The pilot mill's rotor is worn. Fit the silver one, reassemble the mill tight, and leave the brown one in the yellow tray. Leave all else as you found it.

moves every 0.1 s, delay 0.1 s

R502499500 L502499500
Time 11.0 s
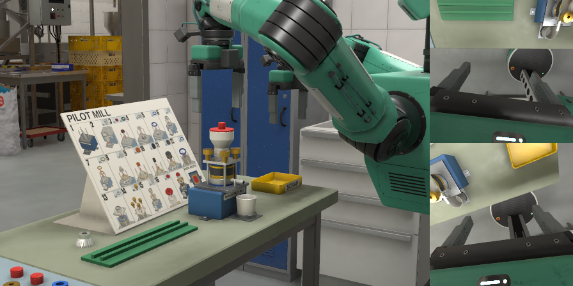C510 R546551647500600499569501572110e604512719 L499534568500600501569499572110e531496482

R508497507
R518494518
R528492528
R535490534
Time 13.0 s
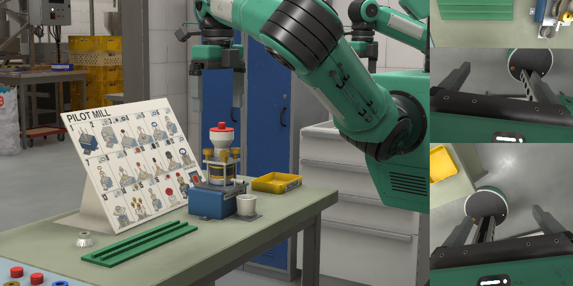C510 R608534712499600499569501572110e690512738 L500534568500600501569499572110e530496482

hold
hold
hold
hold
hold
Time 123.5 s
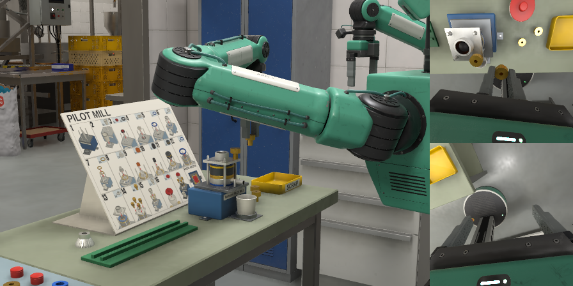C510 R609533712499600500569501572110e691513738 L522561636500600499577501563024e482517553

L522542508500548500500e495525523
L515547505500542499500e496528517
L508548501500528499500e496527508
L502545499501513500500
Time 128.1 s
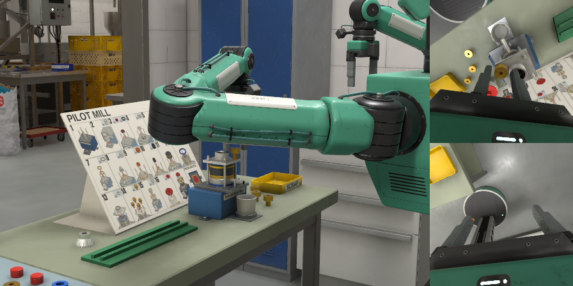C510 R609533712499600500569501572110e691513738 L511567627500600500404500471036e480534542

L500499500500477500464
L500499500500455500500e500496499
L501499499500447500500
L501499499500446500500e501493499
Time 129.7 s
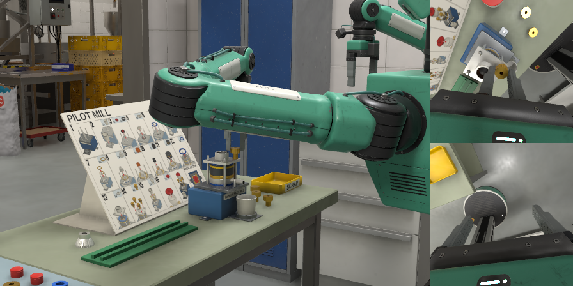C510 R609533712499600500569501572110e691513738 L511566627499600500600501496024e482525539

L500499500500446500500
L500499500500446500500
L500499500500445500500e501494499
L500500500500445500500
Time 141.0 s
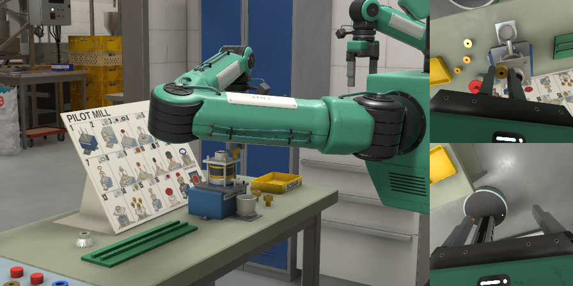C510 R608533712499600500569501572110e691513738 L511566627500600500425500434023e480532541

L501499499500442500500e501494500
L501499499500442500500
L501499499500442500500
L501500499500441500500e501494500
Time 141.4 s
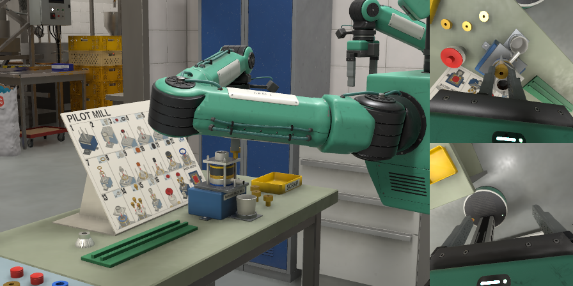C510 R609533712499600500569501572110e691513738 L511566627500600500502500400023e481530540

L501500500500441500500
L501500500500442500500
L501500500500442499500e501494499
L501500500500442499500
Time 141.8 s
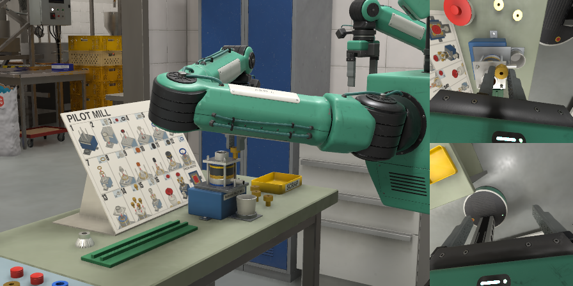C510 R609533712499600500569501572110e691513738 L511566627499600500579501438023e481528540

L501500500500442500500
L501500499500442500500e501494499
L501500500500442499500
L501500500500441499500e502492500
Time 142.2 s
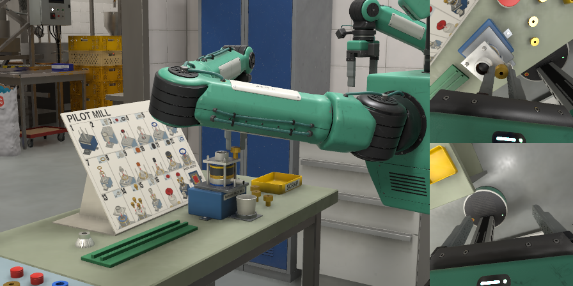C510 R609533712499600500569501572110e691513738 L511566627499600500598501521023e482525539

L501500500500441499500
L501500500500442500500
L501500500500442500500
L501500500500442500500e502491500
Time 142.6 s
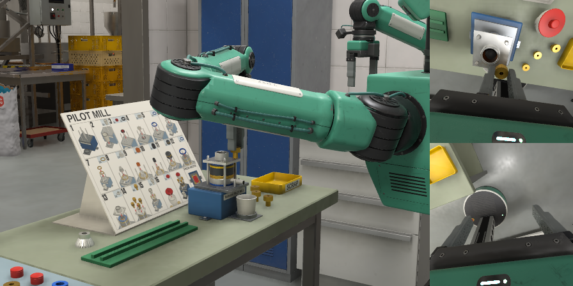C510 R609533712499600500569501572110e691513738 L511566627500600500546500589023e482522539

L501500499500442500500
L501500499500442500500
L501500499500442500500
L501500499500446500500e502492500
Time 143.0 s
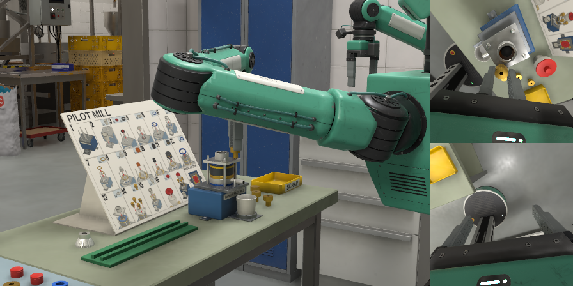C510 R609533712499600500569501572110e691513738 L511566627500600500461500592023e483519538

L501500499500466500500
L501500499500488500500
hold
L501500499500500500500
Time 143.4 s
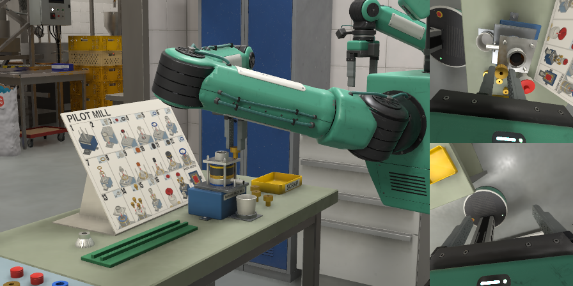C510 R609533712499600500569501572110e691513738 L511566627500600500420500560023e484516538

L501500499500504500512
L501500499500525500500
L501500499500547500500
L500499499500556500500e498507503
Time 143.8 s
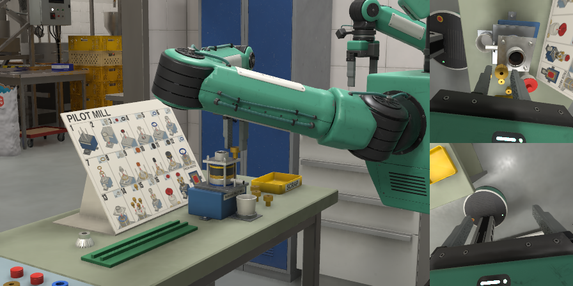C510 R609533712499600500569501572110e691513738 L511566627500600500430500572035e484517538

L500499499500558500500
L501499500500558500500
L501499500500558500500e498505503
L500499499500558500500
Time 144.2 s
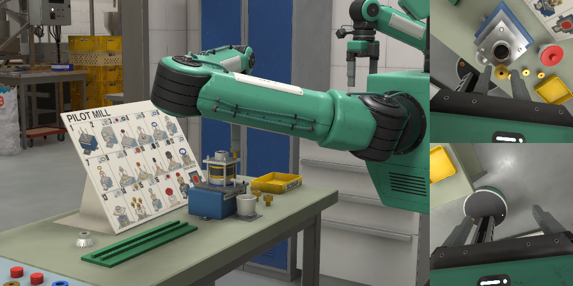C510 R609533712499600500569501572110e691513738 L511566627500600500509500600035e483521539

L501499499501558500500
L501499499501558500500e498508501
L500499499500558500500
L501500499500559500500e499505504
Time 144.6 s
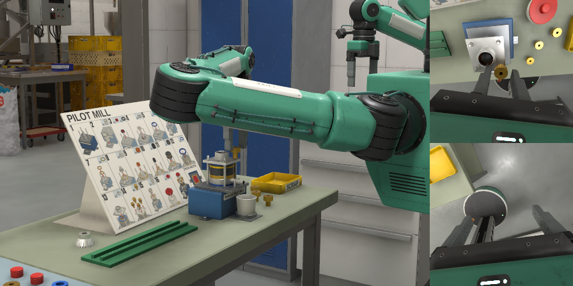C510 R609533712499600500569501572110e691513738 L511566627500600501582500557035e482524539

L501500500500559500500
L501499499500558501500
L501499499500558501500e498506502
L501499499500558500500
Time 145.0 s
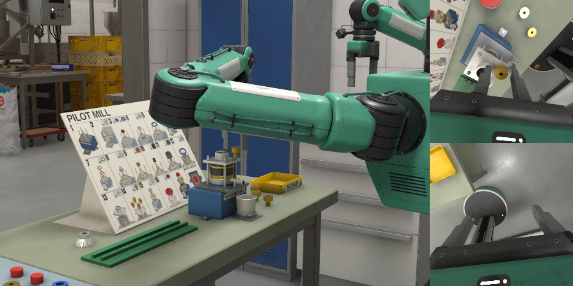C510 R609533712499600500569501572110e691513738 L511566627500600500596500472035e481527540

L500499499500558500500
L500500499501558500500e499506501
L501500499500558500500
L501499499500558500500
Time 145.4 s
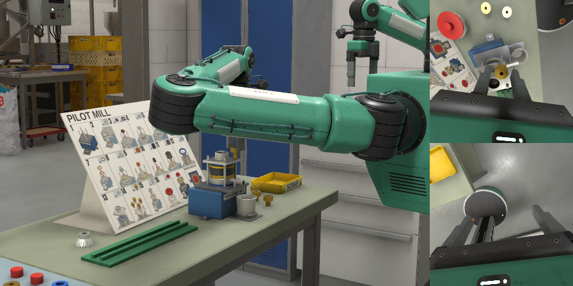C510 R609533712499600500569501572110e691513738 L511566627500600500540500408035e481529540

L501499500500558500500e499504503
L500499500501558500500
L501499499501558500500
L501499498500558500500
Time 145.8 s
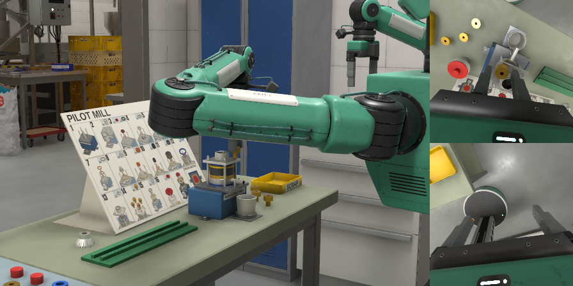C510 R609533712499600500569501572110e691513738 L511566627500600500455500411035e480531541

L501500499500558501500e499504503
L500500500501558500500
L501499499500555500500
L501499499500534500500
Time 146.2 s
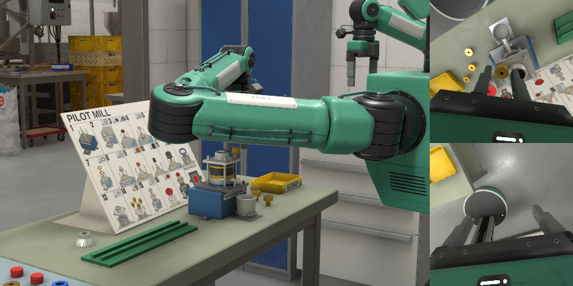C510 R609533712499600500569501572110e691513738 L511566627500600500403500478035e480534542

L501499499500512500500
hold
hold
L500499499500475500464e501495500
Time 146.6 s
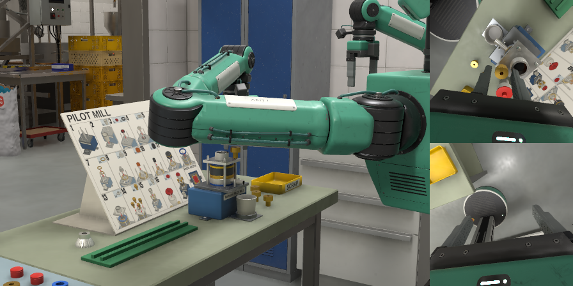C510 R609533712499600500569501572110e691513738 L511566627500600500400500508035e480535542

L500500500500451500500
L501499499500442500500
L501499499500442500500e501493499
L501499499500442500500
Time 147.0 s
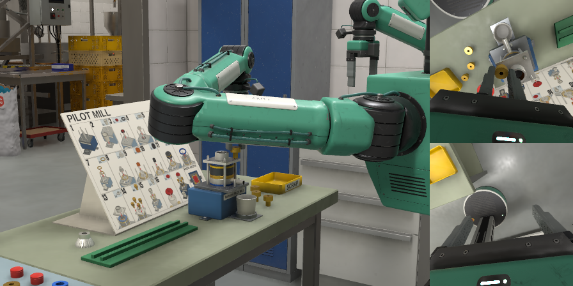C510 R609533712499600500569501572110e691513738 L511566627500600500412500452024e480534542

L501499499500442500500
L501499499500442500500
L501499499500442500500e501493499
L501499499500441500500
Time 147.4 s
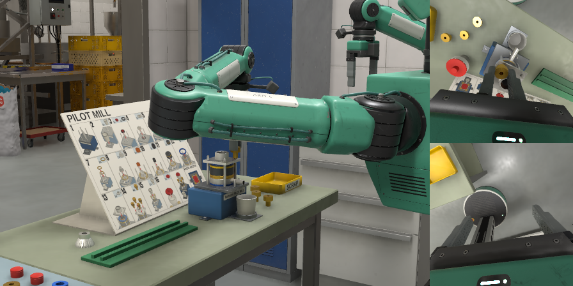C510 R609533712499600500569501572110e691513738 L511566627500600500480500402023e481531541

L501499500499441500500
L501499500499442500500e500494500
L501499500500442500500
L501499499500442500500e501494499
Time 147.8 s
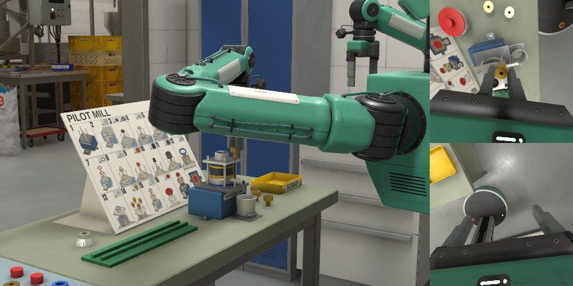C510 R609533712499600500569501572110e691513738 L511566627500600500563500423023e481528540

L501499499500442500500
L501499500500442499500e501493498
L501499500500442499500
L501499500500442500500
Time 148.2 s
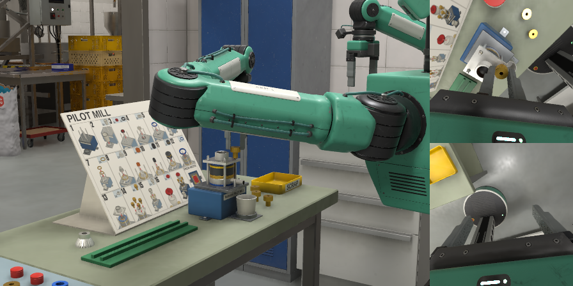C510 R609533712499600500569501572110e691513738 L511566627500600500600500499023e482525539

L501499500500441500500e501493498
L501499500500441499500
L501499500500442500500
L501499499500442500500e502492499
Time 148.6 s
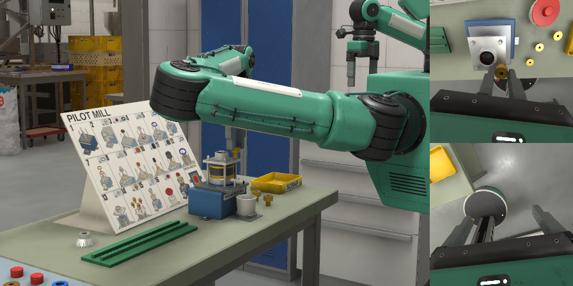C510 R609533712499600500569501572110e691513738 L511566627500600500564500577023e482522539

L501499499500442500500
L501499499500442500500
L501499499500442500500e502493500
L501500500500442500500
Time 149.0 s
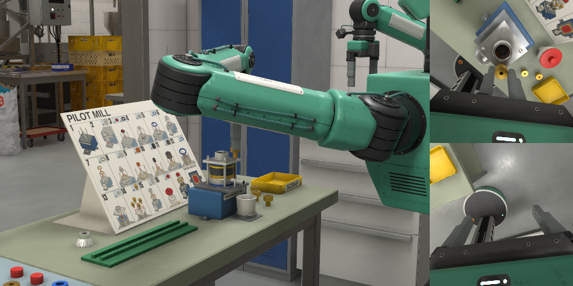C510 R609533712499600500569501572110e691513738 L511566627500600500482500598023e483520538

L501500499500445500500
L501500499500466500500
L501500499500488500500
hold
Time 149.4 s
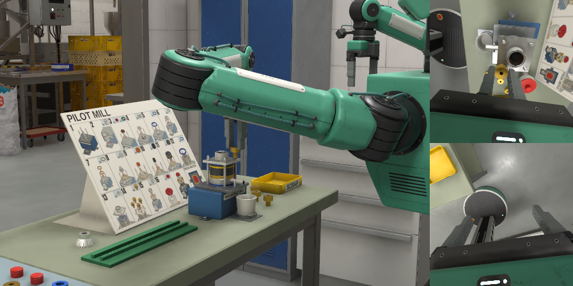C510 R609533712499600500569501572110e691513738 L511566627500600500421500561023e484517538

hold
L501500499500524500512e500499502
L501500499500548500500
L501499499500557500500
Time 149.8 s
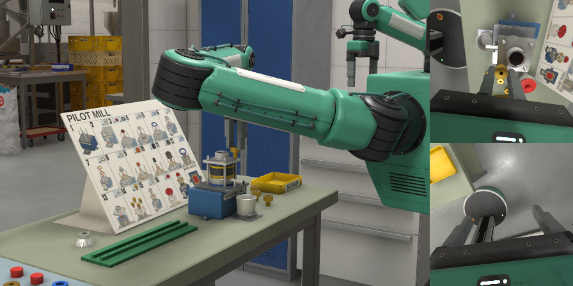C510 R609533712499600500569501572110e691513738 L511566627500600500429500570032e484517538

L500499499500557500500
L500499500500557500500e498506503
L501499500500557500500
L501499499500557500500
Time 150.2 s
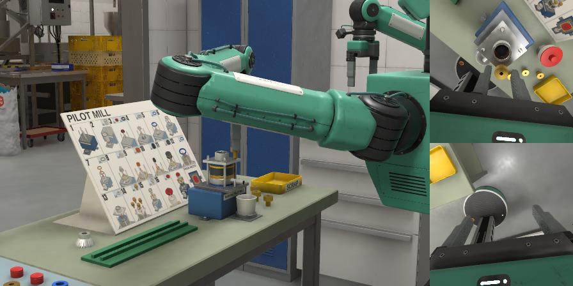C510 R609533712499600500569501572110e691513738 L511566627500600500507500600035e483520538

L500500499500556500500e498507502
L500500499501556500500
L501499499500557500500
L501499499500557500500e498506502
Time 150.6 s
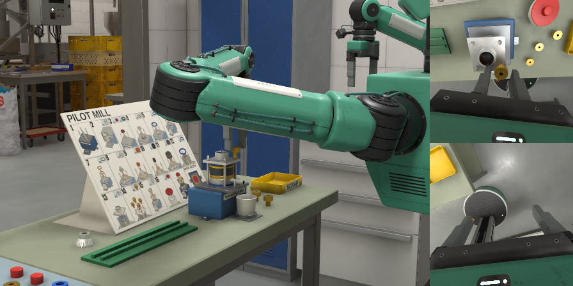C510 R609533712499600500569501572110e691513738 L511566627500600500586500551035e482524539

L501499500500557500500
L501499499500557500500
L501500499500557500500e499504503
L500499499501557500500
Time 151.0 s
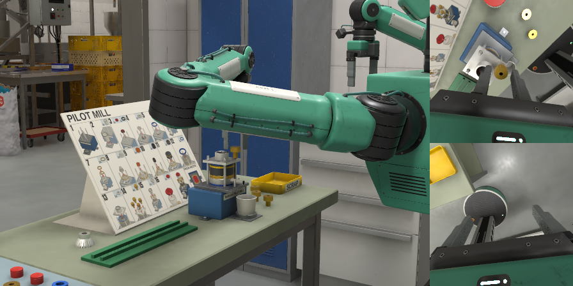C510 R609533712499600500569501572110e691513738 L511566627500600500598500478035e481527540

L501499499501557500500
L501500499500556501500
L500500500500556501500e499503504
L500499499500557500500
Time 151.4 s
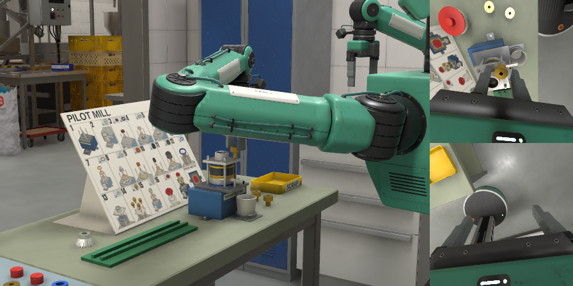C510 R609533712499600500569501572110e691513738 L511566627500600500548500412035e481529541

L501499499500557500500
L501499499500557500500
L501499499501557500500e499506501
L501499499501557500500
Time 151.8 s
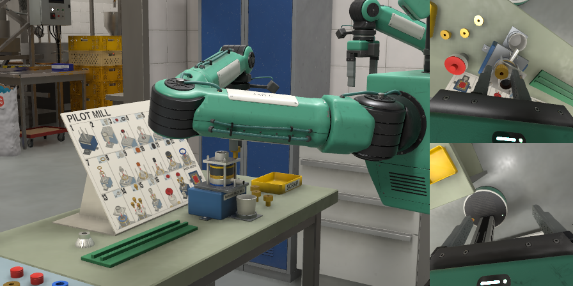C510 R609533712499600500569501572110e691513738 L511566627500600500454500411035e480532541

L501499499500553500500
L501500499500533500500
hold
hold
